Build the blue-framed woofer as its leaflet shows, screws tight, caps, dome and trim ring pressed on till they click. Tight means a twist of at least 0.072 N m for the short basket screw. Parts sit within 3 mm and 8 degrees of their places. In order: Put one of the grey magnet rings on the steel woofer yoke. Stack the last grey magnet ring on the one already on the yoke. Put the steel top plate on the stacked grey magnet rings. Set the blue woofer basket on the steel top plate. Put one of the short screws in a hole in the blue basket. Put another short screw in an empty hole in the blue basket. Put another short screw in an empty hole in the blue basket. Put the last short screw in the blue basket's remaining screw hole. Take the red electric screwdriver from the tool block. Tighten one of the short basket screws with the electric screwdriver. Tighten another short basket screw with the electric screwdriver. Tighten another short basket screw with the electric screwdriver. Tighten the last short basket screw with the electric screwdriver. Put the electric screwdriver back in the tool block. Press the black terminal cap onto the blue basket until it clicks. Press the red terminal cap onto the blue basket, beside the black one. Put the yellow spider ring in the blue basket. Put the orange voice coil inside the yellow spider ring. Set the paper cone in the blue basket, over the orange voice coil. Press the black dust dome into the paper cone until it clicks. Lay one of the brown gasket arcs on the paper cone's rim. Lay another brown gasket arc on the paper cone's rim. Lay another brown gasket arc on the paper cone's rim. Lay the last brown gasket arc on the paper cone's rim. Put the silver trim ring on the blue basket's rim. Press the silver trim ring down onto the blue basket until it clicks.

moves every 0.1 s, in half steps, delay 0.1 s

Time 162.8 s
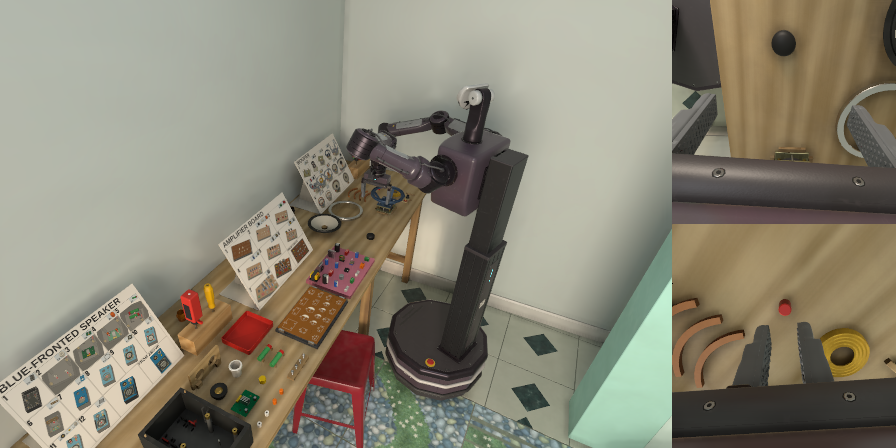C535 R568777763501600499595500531022e632680733 L550743651500600500413500549110e528647585

hold
hold
hold
hold
hold
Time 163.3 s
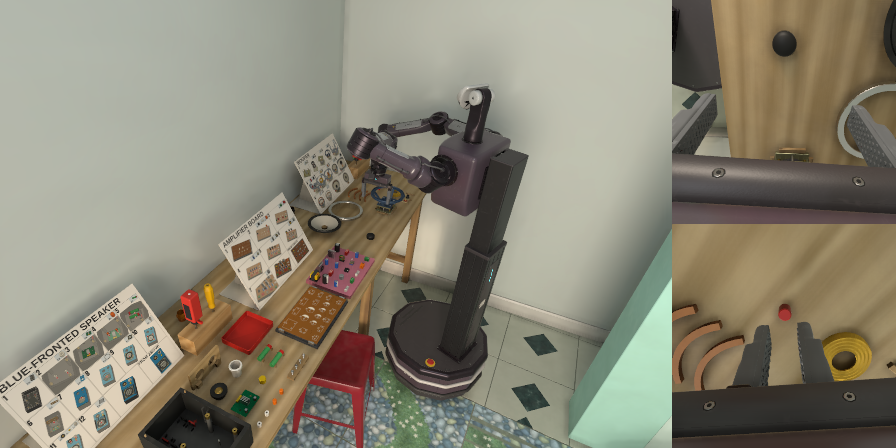C535 R568777763500600500595500531022e631681733 L550743651500600500413500548110e528647586

R504500499 L503500500
hold
R504500499 L503498500
hold
